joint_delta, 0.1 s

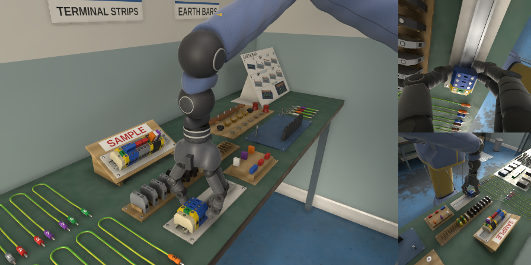R joints 115 29 -118 130 -66 8 -11, 562 -97 38, -1 -1 -100, -95 -30 1, 48, tips 0 -37 177, 15 28 176, -15 40 178. Torso joints 573. Camera 203 308 473, 60 -68 -41, -75 -66 1

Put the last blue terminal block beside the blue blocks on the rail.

R514503511498492521497511t500492500i500510500m500507500
